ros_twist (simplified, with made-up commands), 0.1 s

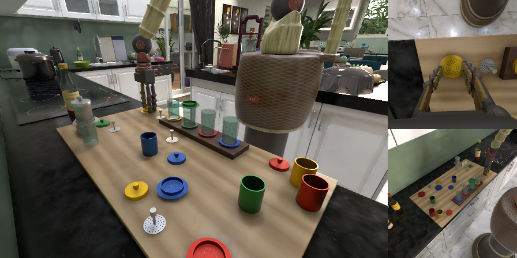R 525 -376 43, 1 1 -100, -3 100 1, 54. Camera 952 423 341, -61 -66 -43, -74 67 1

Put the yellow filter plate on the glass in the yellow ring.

twist: {linear: {x: 0.004, y: 0.008, z: 0.090}, angular: {x: 0.00, y: 0.00, z: 0.00}}
gripper: {position: 0.045}
